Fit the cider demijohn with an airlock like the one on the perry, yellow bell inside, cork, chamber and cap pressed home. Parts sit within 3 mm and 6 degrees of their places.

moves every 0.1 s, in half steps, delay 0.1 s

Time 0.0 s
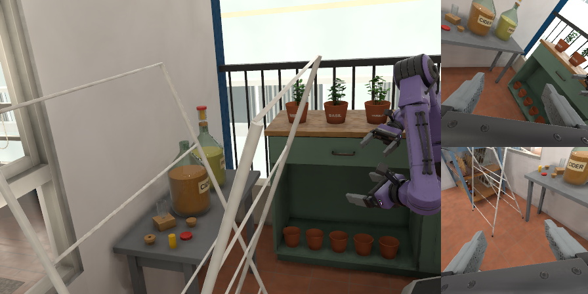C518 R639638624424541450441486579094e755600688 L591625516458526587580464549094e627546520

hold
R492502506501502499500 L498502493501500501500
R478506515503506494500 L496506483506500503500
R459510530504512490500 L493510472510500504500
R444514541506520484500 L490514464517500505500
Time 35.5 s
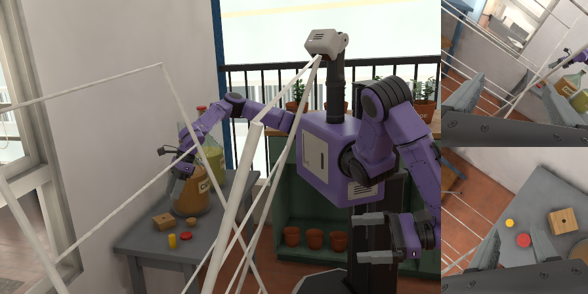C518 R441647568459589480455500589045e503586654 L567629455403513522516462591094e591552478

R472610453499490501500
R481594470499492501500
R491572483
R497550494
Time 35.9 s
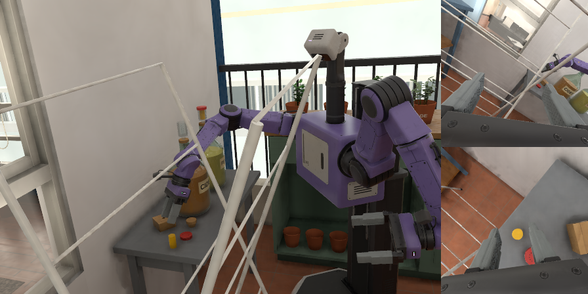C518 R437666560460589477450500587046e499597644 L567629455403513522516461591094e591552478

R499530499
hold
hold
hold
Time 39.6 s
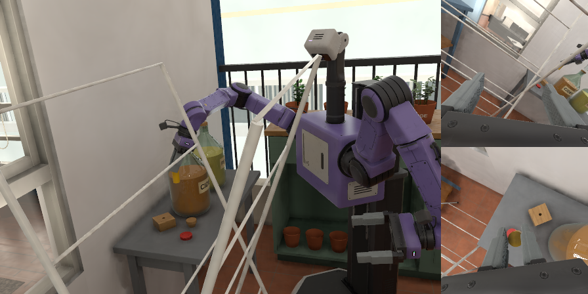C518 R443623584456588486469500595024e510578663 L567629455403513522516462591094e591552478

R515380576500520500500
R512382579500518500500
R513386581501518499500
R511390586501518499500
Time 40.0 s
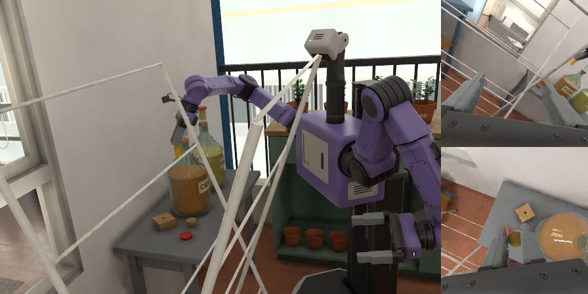C518 R446603598454588490480500598024e518571670 L567629455403513522516462591094e591552478

R512394591501518499500
R509400600501516499500
R507412609501514499500
R503432610500512500500
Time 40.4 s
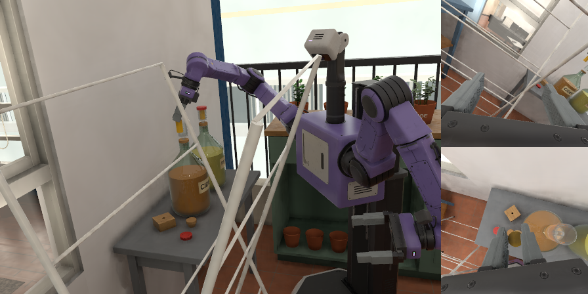C518 R448585613454589495489500599024e525566674 L567629455403513522516462591094e591552478

R498460603500510500500
R496488585500508500500
R493508561
R495518538503504500500
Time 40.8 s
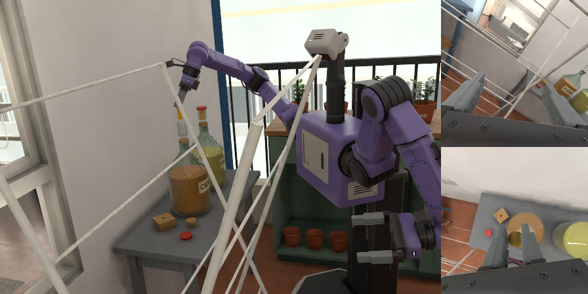C518 R448578630454589497495501600024e531566680 L567629455403513522516462591094e591552478

R497518519
R498512509
R500506503
hold
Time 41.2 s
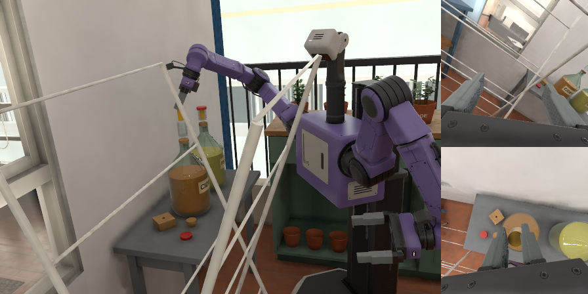C518 R448581634454589498496500600024e532568683 L567629455403513522516462591094e591552478

hold
R500500500
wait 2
R500502500
R500512500
R500528500
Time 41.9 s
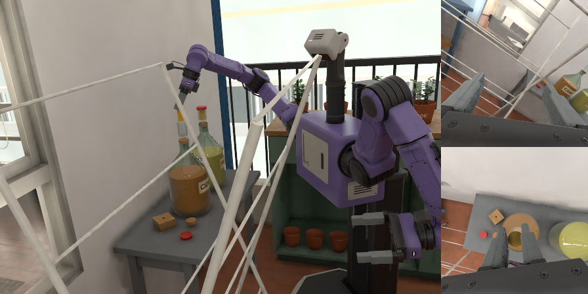C518 R448581634454589499496500600024e532568683 L567629455403513522516462591094e591552478

R500544500
R500552500
R500548500
R500538500
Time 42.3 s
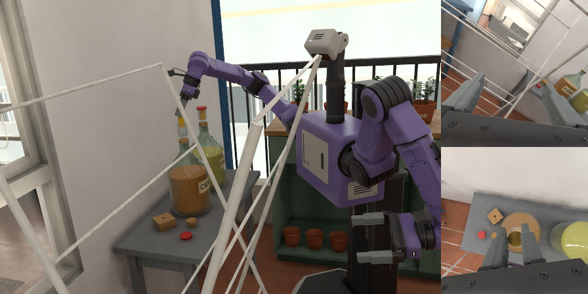C518 R448589634454589499496500600024e532571685 L567629455403513522516462591094e591552478

R500524500
hold
R500504500500500500510
hold
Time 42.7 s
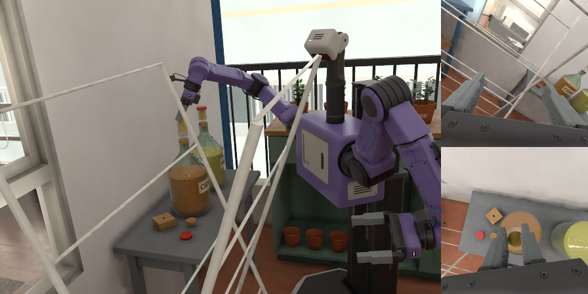C518 R448593634454589498496500600024e531574687 L567629455403513522516462591094e591552478

hold
hold
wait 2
R510486492500498500534
R517472481
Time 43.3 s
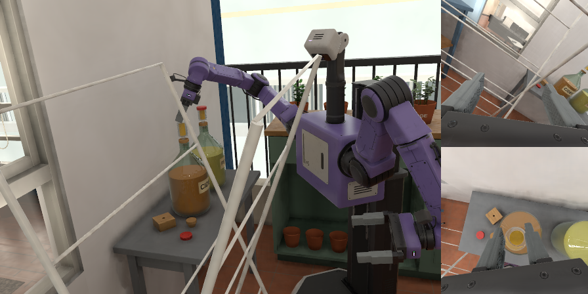C518 R448593634454589499496500600036e531574687 L567629455403513522516462591094e591552478

R529462456500494500500
R533464433500492500500
R534484409500490500500
R527508395500488500500
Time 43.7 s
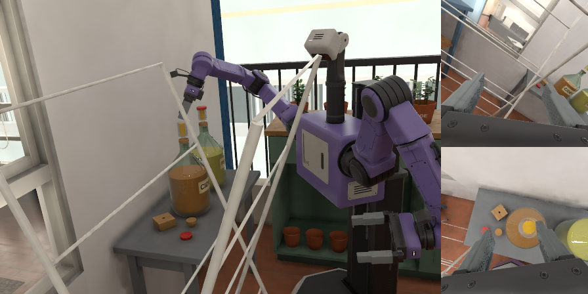C518 R452587626454589497493500600068e532570685 L567629455403513522516462591094e591552478

R520542389499484499500
R511566389499482499500
R503588398499480499500
R498602407499480499500
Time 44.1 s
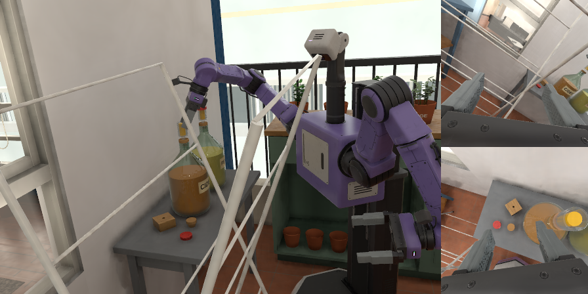C518 R455594607455589493484500599068e527568678 L567629455403513522516462591094e591552478

R493612418499478499500
R491616427499478499500
R490620434500476500500
R487624440500478500500
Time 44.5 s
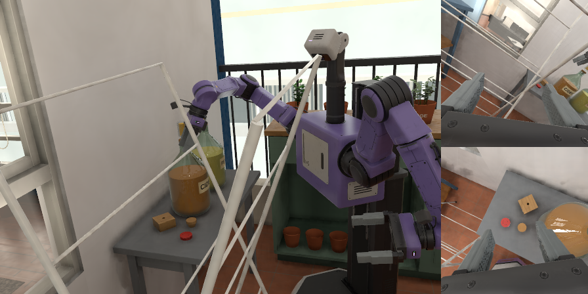C518 R454613592457589487472500596068e519572673 L567629455403513522516462591094e591552478

R487628445500478500500
R485630451499478499500
R484630456497478500500e459558479
R482632460497478500500e461562478
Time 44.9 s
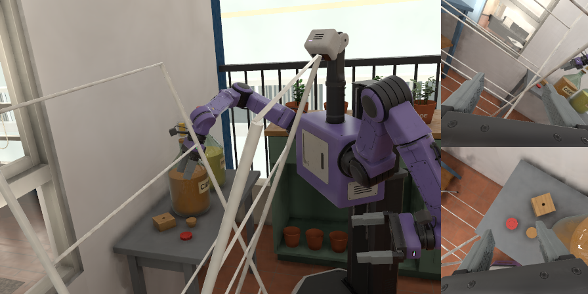C518 R452635583459590482459500591068e512579668 L567629455403513522516462591094e591552478

R483632465497480500500e463564478
R484634470500480500500
R485632475500482500500
R486628479500486500500
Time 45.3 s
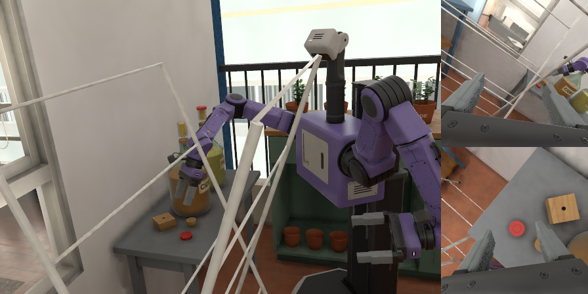C518 R449658576462590477448500586068e505590664 L567629455403513522516462591094e591552478

R491610486499488501500
R494588492499492501500
R497562497
R497540500
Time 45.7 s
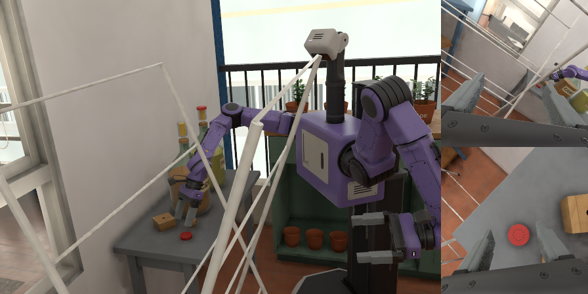C518 R447676574464590475443500582068e502599660 L567629455403513522516462591094e591552478

R499520501500498500500
hold
R500502500
hold
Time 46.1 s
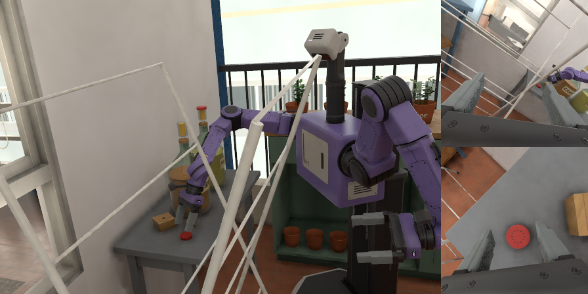C518 R447680574464590474442500581068e501601659 L567629455403513522516462591094e591552478

hold
R499514501
R500528503
R499542504
R500542503
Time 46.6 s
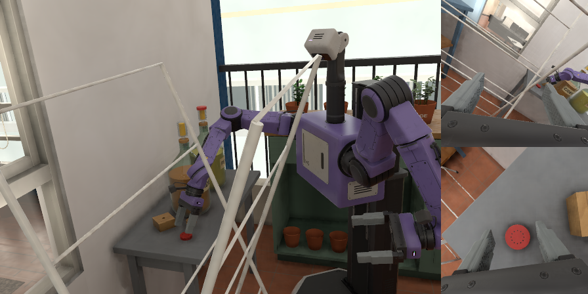C518 R447683574464590474442500581068e501602659 L567629455403513522516462591094e591552478

R500538503
R501528501
hold
R500506500
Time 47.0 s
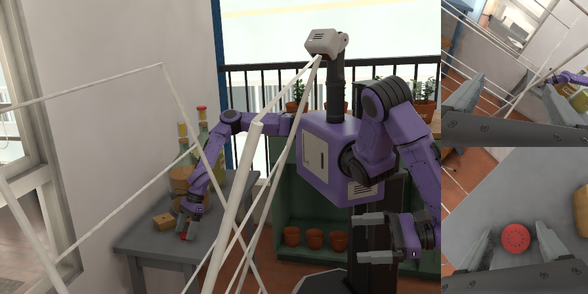C518 R447689574464590474442500581068e500606658 L567629455403513522516462591094e591552478

hold
hold
R500500500500500500460
R500500500500500500460
R500500500500500500460
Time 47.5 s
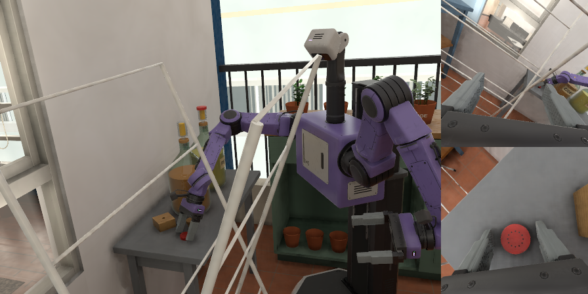C518 R447690574464590474442500581066e500606658 L567629455403513522516462591094e591552478

R500500500500500500490
R500500500500500500490
R500500500500500500490
R500492500
R500476503
R500452506500504500500
